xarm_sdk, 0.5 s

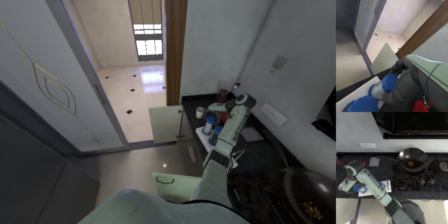R 665 261 176, 0 0 -100, 4 100 0, 64, tips 20 14 149, 31 98 150, 8 98 150, -13 49 80. Base. Camera 85 62 765, 48 54 -69, 75 -66 0
arm.set_servo_cartesian([664.9, 260.6, 176.5, -179.9, 0.3, 177.8])
arm.set_gripper_position(474)
arm.move_thumb(19.8, 14.4, 149.1)
arm.move_index(31.0, 97.6, 150.1)
arm.move_middle(7.9, 97.9, 150.0)
arm.move_ring(-13.2, 48.7, 79.8)
base.move(0.0, 0.0, 0.0)

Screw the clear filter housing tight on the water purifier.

arm.set_servo_cartesian([664.6, 260.3, 176.8, -180.2, 0.1, 187.1])
arm.set_gripper_position(270)
arm.move_thumb(19.8, 25.6, 149.1)
arm.move_index(30.1, 87.5, 149.2)
arm.move_middle(7.9, 87.7, 149.1)
arm.move_ring(-13.3, 49.1, 79.2)
base.move(0.3, 0.0, 0.0)
